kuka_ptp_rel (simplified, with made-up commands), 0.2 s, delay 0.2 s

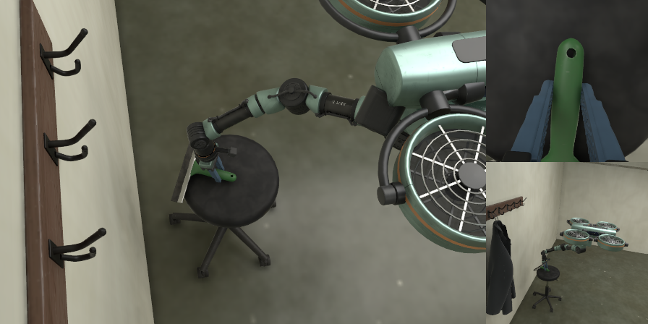R joints 45 73 -112 49 99 -77 29, 487 -154 586, -25 11 -96, 42 91 0, 29. Torso joints 435. Camera 627 486 2102, -13 -40 -91, -98 20 6

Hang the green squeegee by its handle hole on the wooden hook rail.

PTP_REL {A1 3.41, A2 3.28, A3 0.38, A4 8.89, A5 -1.93, A6 2.35, A7 11.97}
GRIP(0.0)
